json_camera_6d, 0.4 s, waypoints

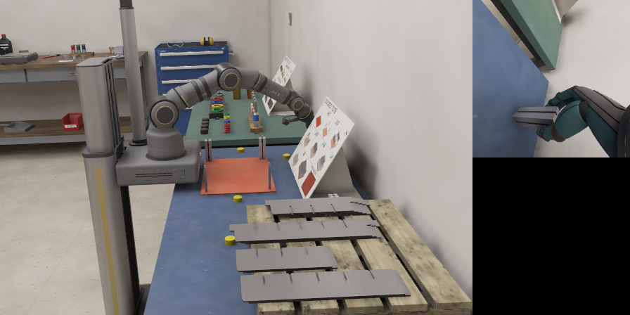R 342 -78 2049, 41 91 11, 45 -30 84, 28, tips 12 19 105, 20 59 106, 5 59 106. Base. Camera 1444, -3 -95 -32
{"arm": {"position": [0.342, -0.078, 2.049], "rotation": [-0.797, 0.296, 0.527, 0.446, -0.300, 0.843], "gripper": 0.028, "thumb": [0.012, 0.019, 0.105], "index": [0.020, 0.059, 0.106], "middle": [0.005, 0.059, 0.106]}, "base": [0.000, 0.000, 0.000]}

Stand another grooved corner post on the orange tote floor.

{"arm": {"position": [0.342, -0.078, 2.049], "rotation": [-0.797, 0.296, 0.527, 0.446, -0.300, 0.843], "gripper": 0.008, "thumb": [0.013, 0.028, 0.102], "index": [0.020, 0.052, 0.104], "middle": [0.005, 0.052, 0.104]}, "base": [0.000, 0.000, 0.000]}
